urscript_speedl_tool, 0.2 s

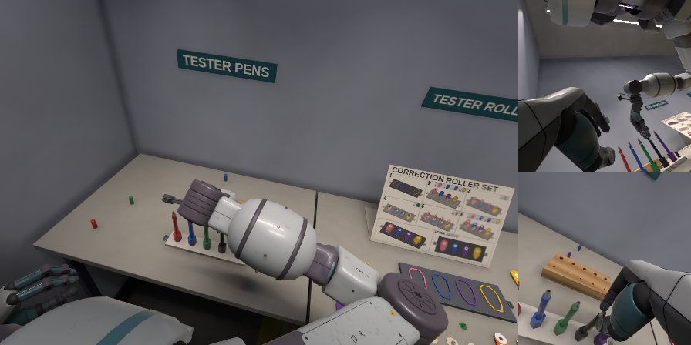R -64 604 528, 1 100 8, 39 -7 92, 3, tips 20 40 153, 24 72 155, 9 55 80. L -418 632 324, 74 26 62, -20 96 -17, 30, tips 22 -33 154, 30 -83 155, 6 -84 154. Base. Camera 1598, 5 60 80, 100 -8 0

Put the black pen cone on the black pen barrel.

speedl(in_tool([0.004, 0.009, -0.096, 0.00, 0.00, 0.00]), a=5) # right
rq_move(225) # right
set_thumb([0.002, -0.015, -0.002]) # right
set_index([0.000, 0.021, -0.002]) # right
set_middle([0.000, -0.002, 0.024]) # right
speedl(in_tool([0.000, 0.000, 0.000, 0.00, 0.00, 0.00]), a=5) # left
rq_move(191) # left
set_thumb([0.000, 0.000, 0.000]) # left
set_index([0.000, 0.000, 0.000]) # left
set_middle([0.000, 0.000, 0.000]) # left
set_base([0.000, 0.000, 0.00])
